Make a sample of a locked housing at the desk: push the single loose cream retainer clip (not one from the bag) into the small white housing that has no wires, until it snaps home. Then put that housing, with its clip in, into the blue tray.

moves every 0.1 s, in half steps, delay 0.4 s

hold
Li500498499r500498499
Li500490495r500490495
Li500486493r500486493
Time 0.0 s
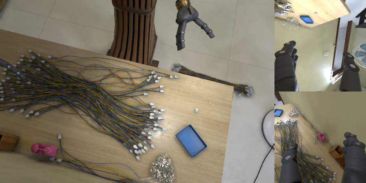C572 R386672312536560428422477441126t500425645i523574647m500574647r477574647e388662433 L566701374535533412592503538126t500576645i523426647m500426647r477426647e565638497

Li500480489r500480489
Li500485491r500485491
Li500487491r500487491
Li500491493r500491493
hold
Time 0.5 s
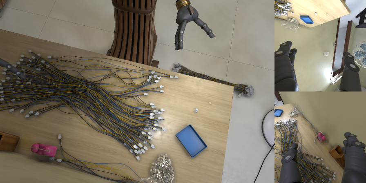C572 R386672312536560428422477441126t500425645i523574647m500574647r477574647e388662433 L566701374535533412592503538126t500576645i523415642m500426647r477415642e565638497

hold
Ri500503499r500503499
Ri500511495r500511495
Ri500517491r500517491
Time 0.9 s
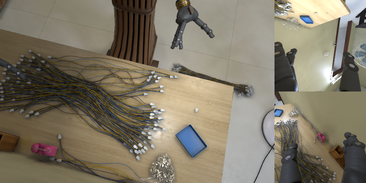C572 R386672312536560428422477441126t500425645i523574647m500574647r477574647e388662433 L566701374535533412592503538126t500576645i523399631m500426647r477399631e565638497

Ri500521487r500521487
Ri500517489r500517489
Ri500511492r500511492
Ri500507494r500507494
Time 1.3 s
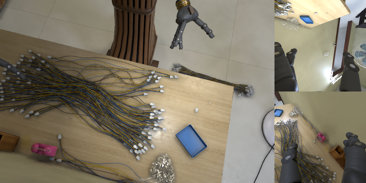C572 R386672312536560428422477441126t500425645i523580644m500574647r477580644e388662433 L566701374535533412592503538126t500576645i523398630m500426647r477398630e565638497

hold
Rt500501500m500499500 Lt500499500m500501500
R504500501t500509500m500491500 L501502496501504498500t500491500m500509500
R508500500498498499500t500512500m500488500 L505504489499510496500t500488500m500512500
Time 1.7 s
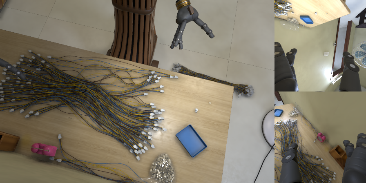C572 R386672312536560428422477441126t500424645i523599632m500574647r477599632e388662433 L566701374535533412592503538126t500576645i523398630m500426647r477398630e565638496

R513500498497496497500t500511500m500489500 L508506479498516493500t500489500m500511500
R518500497497494497500t500509499m500490499 L513508470499522489500t500491499m500511499
R520502497497492497500t500507499m500489499 L513510462498528487500t500493500m500511500
R522502496497492497500t500506500m500489500 L511508455498530485500t500494500m500511500
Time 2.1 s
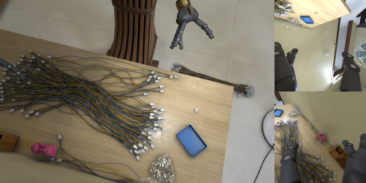C572 R386672313537559428423477441121t500429646i523602629m500568647r477602629e388662433 L566701373533533412593502536121t500571646i523398630m500432647r477398630e566638496

R526502495495492496500t500507500m500488500 L509504453498532485500t500494499m500512499
R530502496493490496500t500507500m500487500 L508502450498532485500t500493499m500512495
R534504497493488496500t500508500m500488500 L504500449499532483500t500492499m500512490
R535504495493488494500t500509500m500488500 L500498450499532483500t500492500m500513486
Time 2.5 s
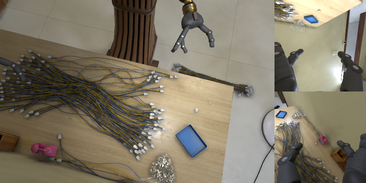C572 R390672312542557429425477438096t500440645i523602629m500554646r477602629e390663433 L568703366519529406598494518096t500560645i523398630m500446647r477398630e582639489

R537504494491488493500t500509500m500488500 L498496449499532483500t500491499m500512489
R537504494491488493500t500509500m500488500 L498496449499532483500t500491495m500511493
R537504494491488493500t500509500m500488500 L493494450501532484500t500490492m500510498
R539504494491486493500t500509500m500489500 L493494452501532484500t500490489m500506499
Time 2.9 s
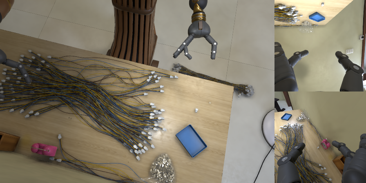C572 R398673311549552430429476433074t500447645i523602629m500540647r477602629e393664432 L569703355499527404598482494073t500552645i523398630m500462640r477398630e600639475

R537504496491486493500t500511500m500495500 L490492454501530482500t500488488m500504500
R537502494491488493500t500511500m500496500 L489494457502530480500t500490491m500502500
R538502496491488495500t500512500 L489492459502530480500t500492495
R538502496491488495500t500513500 L488492461504530480500t500494499
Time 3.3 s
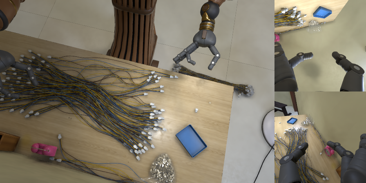C572 R406674310558545431435475429051t500457645i523602629m500526647r477602629e397665430 L567703344478528406590470470047t500541640i523398630m500475631r477398630e613635459

R535504495491488493500t500503499m500495499 L486494461505528481500t500495500
R533506493491488493500t500509497i500498502m500485495r500498502 L488494461504528478500t500495500m500502499
R535506493491488493500t500503499i500500501m500498499r500500501 L489494466505528476500t500494499i500502501m500505498r500502501
R539504494491488493500t500509498i500498502m500493497r500498502 L492494471507526475500t500501500i500500499m500501500r500500499
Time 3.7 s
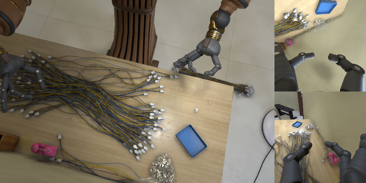C572 R415674309566537435441472424034t500469645i523602629m500521647r477602629e402666427 L565701334462533414576458450033t500529628i523398630m500478631r477398630e622631445

R538502496491488493500t500501501i500501499m500508503r500501499 L497494474507524475500t500499499i500501500m500503499r500501500
R538502496491488493500t500501500i500499500m500501501r500499500 L498494477506524473500t500500501i500498498m500497501r500498498
R539504494491488495500t500499501i500501499m500507502r500501499 L502496478506522473500i500498498r500498498
R537504496491490495500t500500501i500501499r500501499 L504494478506520471500i500498498r500498498
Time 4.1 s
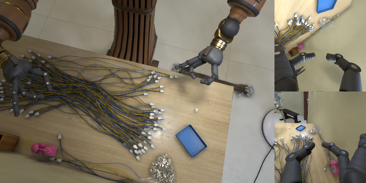C572 R423675307574530439447470421019t500476644i523602630m500513644r477602630e406667424 L562700326451544425555449434025t500523628i523400631m500481630r477400631e626626432

R534504497493490494500m500504501 L508494479509518469500
R530502498493490494500 L511494482509516469500
R530500498493492496500 L515490484507516469500i500496496r500496496
R528502498493492496500 L519488485507514469500
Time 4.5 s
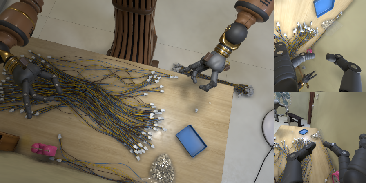C572 R432676306580522444453467419021t500478644i523602630m500517646r477602630e410666421 L562700321450558436531443424027t500523629i523403634m500479630r477403634e629621422

R525500499495492496500 L523488486507512467500
R523500498495494496500 L527486487507512467500i500495496
R519502499497494497500 L528484489507510469500
R516502501497494497500 L527484491506506471500
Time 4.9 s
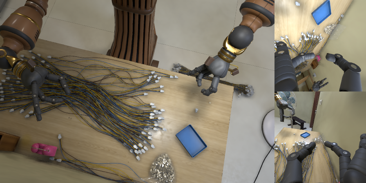C572 R439677305584516449457464417023t500478645i523602629m500519647r477602629e414666418 L565698317458573446507443418027t500523629i523405636m500478630r477405636e630616414

R515500500496496499500 L524484494503504474500i500496496
R515500500496496499500 L520484495502502478500i500496497
R513498499 L518486497503502482500
R508498500499498498500 L513490498504500487500
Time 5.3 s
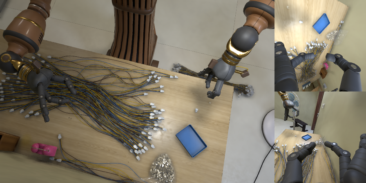C572 R444677305587512453460462416023t500478645i523602629m500519647r477602629e417665415 L571696315473584453487449415027t500523629i523402633m500478630r477405636e630613409

R506500502 L509494498502500492500
R503500503500498500500
L501498502
hold
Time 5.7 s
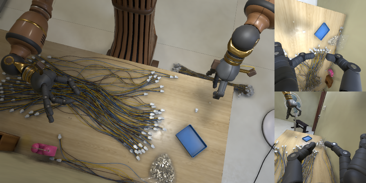C572 R447677305589510455462461416023t500478645i523602629m500519647r477602629e418665414 L576693314486589456477454414027t500523629i523399630m500478630r477405636e630612406

hold
hold
hold
R499504502e500506500 L499504502e501502498
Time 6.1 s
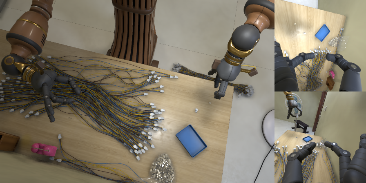C572 R447677305589510456462461416023t500478645i523602629m500519647r477602629e418664414 L577692314488589456476455414027t500523629i523397629m500478630r477405636e629612406

R497516503e499518502 L499516502e500516500
R498528501e499530502 L500528500e500530500
R500536500e499538502 L498536499e499540502
R501546498e500540500 L498546499e496556505
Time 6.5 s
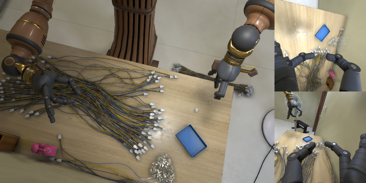C572 R447677305589510456462461416023t500478645i523602629m500519647r477602629e418664413 L577692313488589456477455414027t500523629i523397629m500478630r477405636e629612406

R500552500e500542500 L500550500e493566509
R499548502e500540500 L502548501e496560507
R499538502e500540500 L500540500e499542502
R500540500e500542500 L500540500e500542500
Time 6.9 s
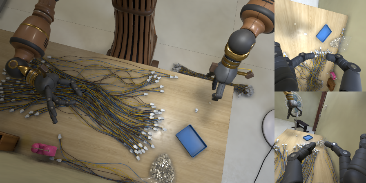C572 R447684305589510456462461416023t500478645i523602629m500519647r477602629e418670413 L577699314488589456476455414027t500523629i523397629m500478630r477405636e629619406

R500542500e500542500 L500542500e500542500
R500542500e500542500 L500542500e500542500
R500538500e499542502 L500538500e502536499
R499538502e499542502 L499538502e501536498
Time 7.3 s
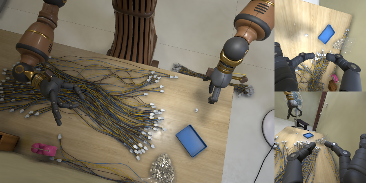C572 R447695305589510456462461416023t500478645i523602629m500519647r477602629e418679413 L577710314488589456476455414027t500523629i523397629m500478630r477405636e628631408

R499540502e499542502 L499540502e500540500
R500540500e500542500 L500540500e500540500
R500542500e500542500 L500542500e500544500
R500542500e500542500 L500542500e499544502
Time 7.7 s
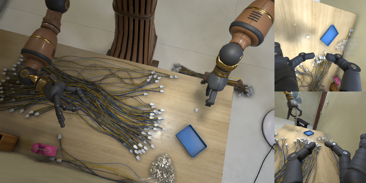C572 R447704305589510456462461416023t500478645i523602629m500519647r477602629e418689413 L577719313488589456477455414027t500523629i523397629m500478630r477405636e628641408

R500542500e500542500 L500540500e500542500
R500540500e500542500 L500540500e500540500
R499540502e500542500 L500540500e500540500
R499536502e501542502 L500538500e502534499
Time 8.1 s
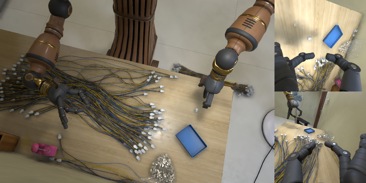C572 R447713305589510456462461416023t500478645i523602629m500519647r477602629e418698413 L577729314488589456477455414027t500523629i523397629m500478630r477405636e628650408

R500530500e501542502 L500528500e507514490
R500518500e502530501 L499518502e507500490
R500506500
hold
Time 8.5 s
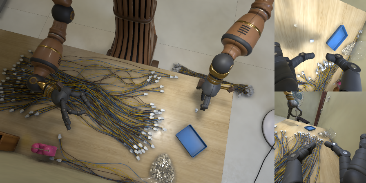C572 R447723305589510456462461416023t500478645i523602629m500519647r477602629e418707413 L577738313488589456477455414027t500523629i523397629m500478630r477405636e628659408

hold
hold
hold
L514504494501498496500
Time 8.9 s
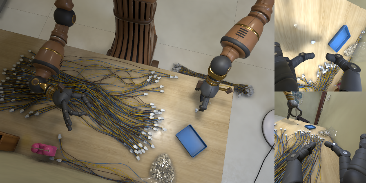C572 R447726305589510456462461416023t500478645i523602629m500519647r477602629e418714413 L577741313488589456477455414027t500523629i523397629m500478630r477405636e630661406

L531508486503494490500
L545516480506490485500
L555524476513488483500
L545536482521488485500
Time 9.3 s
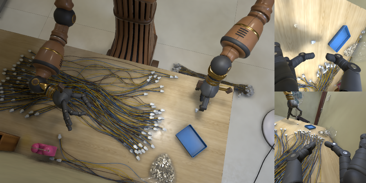C572 R447726305589510456462461416023t500478645i523602629m500519647r477602629e418713413 L577741313488589456476455414027t500523629i523397629m500478630r477405636e629661406

L526544491527490487500
L501546498531496492500
L478544504532500499500
L463540506529504502500
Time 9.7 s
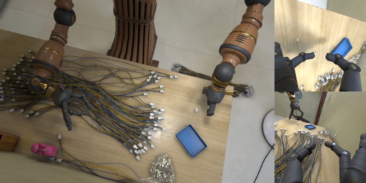C572 R447726305589510456462461416023t500478645i523602629m500519647r477602629e418713413 L588745309501593463479464409027t500523629i523397629m500478630r477405636e624675407

L459534507526506503500
L459528507522506504500
L463526504515504504500
L476524504510504503500
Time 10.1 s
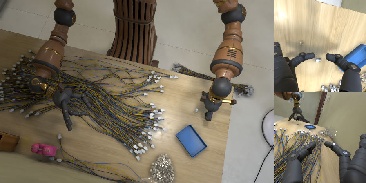C572 R447726305589510455462461416023t500478645i523602629m500519647r477602629e418713413 L586756309504599485479487403027t500523629i523397629m500478630r477405636e608696402

L487520502
L495512503502502501500r500495496
Lr500495496
hold
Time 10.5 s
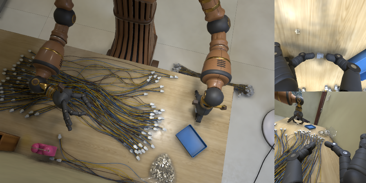C572 R447726305589510455462461416023t500478645i523602629m500519647r477602629e418713413 L578762311500600500475500403027t500523629i523397629m500478630r477405636e594705395

R500500500 L501506502500498500500r500495495
R498500499 L499506502r500497497
R498500499 Lt500497500m500504500r500498498
L499506502t500496500m500505500r500498498
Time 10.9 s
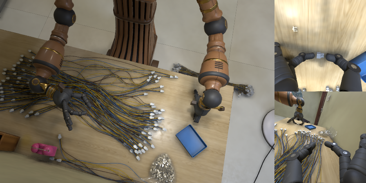C572 R447726305589510456463461416023t500478645i523602629m500519647r477602629e418713413 L577764311500600502474502403027t500523629i523397629m500478630r477400632e591706394

Lt500496501
Lm500504501
Lt500498501
Lt500498501
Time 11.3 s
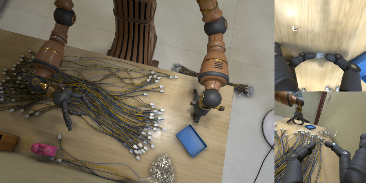C572 R447726305589510455462461416023t500478645i523602629m500519647r477602629e418713413 L577764311500600501475501403024t500522628i523397629m500480630r477399631e591706395

Lt500500499i500501501m500503499r500498498
Lt500498499i500505504m500505497r500501501
Li500506505m500506497r500505504
Lt500497499i500506505r500507506
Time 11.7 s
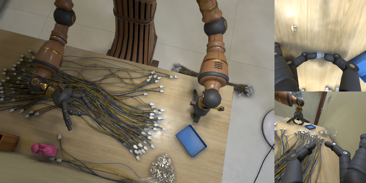C572 R447726305589510455462461416023t500478645i523602629m500519647r477602629e418713413 L577764311500600501474501403017t500519628i523397629m500484630r477400631e591706394

Li500506505m500505499r500508506
Lt500497500i500506505
L502504501498500499500i500506505
Li500506505r500506505
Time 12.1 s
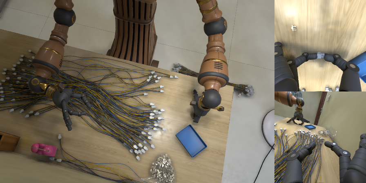C572 R447726305589510455462461416023t500478645i523602629m500519647r477602629e418713413 L577764311500600502474502403015t500519627i523401632m500486629r477401633e591706394

L504504499i500507505m500504499r500506505
L511498497492498500500t500498500i500505504m500503499
L521488493484496499500t500499500i500503502m500502499r500503502
L526474491474494503500i500501500r500501500
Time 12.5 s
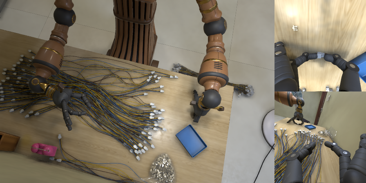C572 R447726305589510456462461416023t500478645i523602629m500519647r477602629e418713413 L577764311501600503474503403014t500518628i523403634m500486630r477403634e591707394

L520458489469490506500i500498498m500501499r500498498
L496446493469488514500t500499500i500494496r500495496
L470442498473484521500i500492494r500492494
R499498502 L450446500484480527500
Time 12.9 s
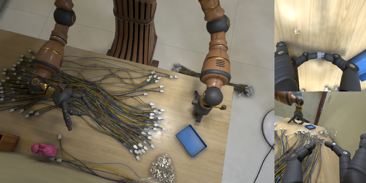C572 R447726305589510456462461416023t500478645i523602629m500519647r477602629e418713413 L579761310501600496477497403015t500518629i523407637m500486631r477406637e594705396

L441456502492478529500r500494495
L440468498500476529500m500502499
L443476496504476528500r500499499
R500500500 L441478494509476527500
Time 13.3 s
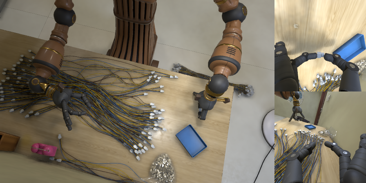C572 R447726306589510455462461416023t500478645i523602629m500519647r477602629e418713414 L576750308492597476489475404016t500519629i523403634m500485631r477405636e609695403

L440480493511476526500
L439482489514476525500
L437482486516478525500
L435482486518480526500
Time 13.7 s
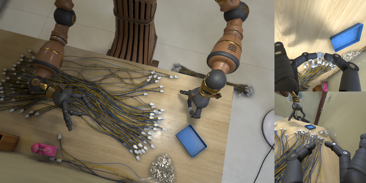C572 R447726305589510456462461416023t500478645i523602629m500519647r477602629e418713413 L563743308476593473513475404016t500519629i523401633m500485631r477403634e610694403

L433484487520480526500
L433484487520482526500
L431484487520484526500
L430484484521484527500
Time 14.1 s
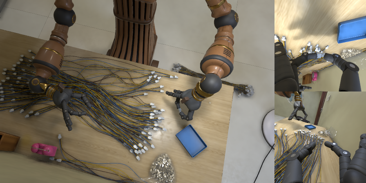C572 R447726305589510456462461416023t500478645i523602629m500519647r477602629e418713413 L549739305463590478533491406016t500519629i523401633m500485631r477404635e601701398

L428484484523486527500
L423486484524490526500
L421488484524490526500
L419488485526492526500
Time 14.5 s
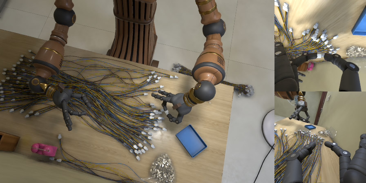C572 R447726305589510456462461416023t500478645i523602629m500519647r477602629e418713413 L533736302448584485546513412016t500519629i523401633m500485631r477404635e589706392

L416488487526494526500
L413490490526496526500
L411490491526498524500
L404488495526500524500
